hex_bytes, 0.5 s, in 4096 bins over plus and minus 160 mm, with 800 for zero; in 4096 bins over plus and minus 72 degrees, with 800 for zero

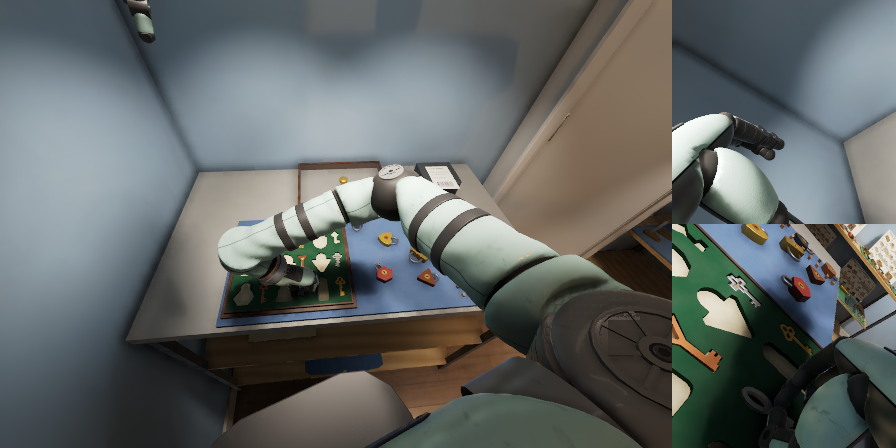R -59 542 261, 0 100 0, 100 0 -2, 0, tips 15 31 91, 16 43 92, 6 37 54. L -194 49 320, -18 98 7, 47 15 -87, 81, tips 13 10 103, 18 -89 104, 3 -90 105. Base. Head -22 45. Camera 565, 2 75 66, 100 -3 0

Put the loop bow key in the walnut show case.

801802824800800800FFF7FF7DC80E7F7827811800800800800800800800800800000800800800800800800800800800800800800800800
